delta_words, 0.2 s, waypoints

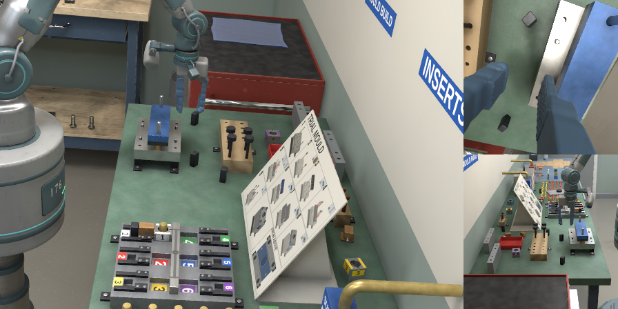R -52 824 1747, 0 100 0, -100 0 -5, 40. Base. Camera 967, 5 48 88, 99 -11 0

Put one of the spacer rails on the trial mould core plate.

R right 56 down 1 away 11 tipaway 0 B500500500
